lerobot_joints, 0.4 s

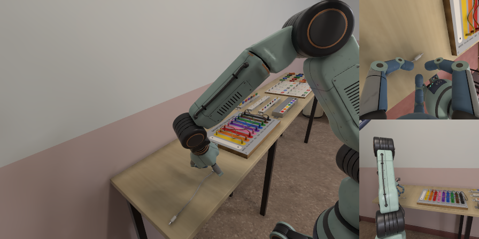R joints -39 14 110 -39 69 -159, 370 144 48, 10 -52 -85, -77 -57 26, 26, tips 0 -21 133, 18 11 133, -18 11 133. Torso joints 87. Base. Camera 53 584 495, 66 -62 -42, -72 -69 -9
{"j1.pos": -38.9, "j2.pos": 14.2, "j3.pos": 109.7, "j4.pos": -38.7, "j5.pos": 68.9, "j6.pos": -159.4, "grip.pos": 18, "thumb_x.pos": 0.0, "thumb_y.pos": -20.6, "thumb_z.pos": 132.7, "index_x.pos": 18.4, "index_y.pos": 10.7, "index_z.pos": 132.5, "middle_x.pos": -18.4, "middle_y.pos": 10.6, "middle_z.pos": 132.7, "t1.pos": 86.9, "forward.pos": 0.0, "left.pos": 0.0, "turn_left.pos": 0.0}

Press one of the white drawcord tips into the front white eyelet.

{"j1.pos": -37.5, "j2.pos": 14.5, "j3.pos": 110.6, "j4.pos": -39.2, "j5.pos": 67.1, "j6.pos": -159.5, "grip.pos": 13, "thumb_x.pos": 0.0, "thumb_y.pos": -16.6, "thumb_z.pos": 131.2, "index_x.pos": 13.4, "index_y.pos": 7.7, "index_z.pos": 130.5, "middle_x.pos": -13.4, "middle_y.pos": 7.6, "middle_z.pos": 130.7, "t1.pos": 86.9, "forward.pos": -0.1, "left.pos": 0.1, "turn_left.pos": 0.0}
